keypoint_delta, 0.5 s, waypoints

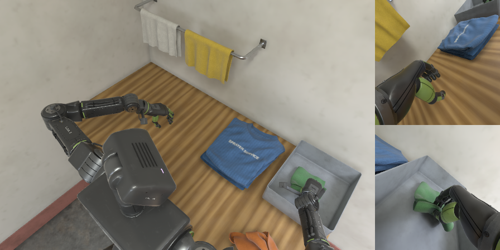R 520 1058 509, 17 96 21, 64 -27 72, 10, tips 12 37 124, 22 62 124, 5 63 124, -13 60 121, -27 61 109. L -113 948 810, 14 99 5, -91 14 -39, 39, tips 15 -20 124, 21 -74 125, 4 -74 125, -12 -74 122, -28 -76 109. Base. Camera 1924, 0 76 65, 100 0 0

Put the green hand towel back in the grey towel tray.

R500522502494500491482508477t504513495i499493498m499497500r500500500l500500500 L499501500497501498505500502t500500500i500500500m500500500r500501500l500500500
